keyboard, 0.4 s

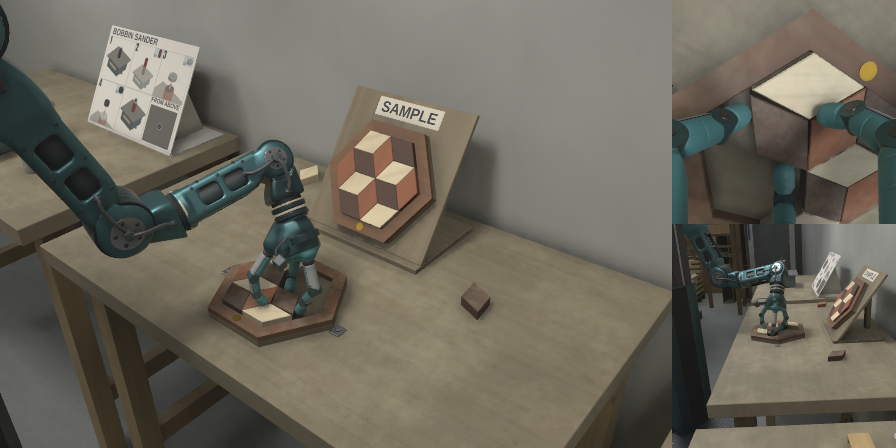R -118 707 944, -19 98 -6, -75 -10 65, 59, tips 0 -38 153, 33 19 152, -33 19 152. Base. Camera 747, -2 51 86, 100 4 0

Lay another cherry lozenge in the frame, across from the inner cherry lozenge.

> d1 r11 x1
